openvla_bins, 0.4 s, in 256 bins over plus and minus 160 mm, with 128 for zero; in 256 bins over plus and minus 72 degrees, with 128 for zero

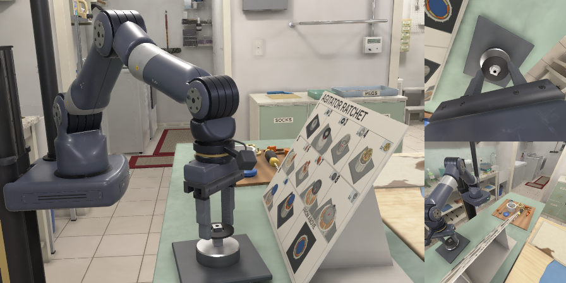R 8 146 748, 3 97 24, -61 21 -77, 55. Base. Camera 1269, -3 -97 -23

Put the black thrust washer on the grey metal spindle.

129 135 130 128 128 128 105 128 128 128
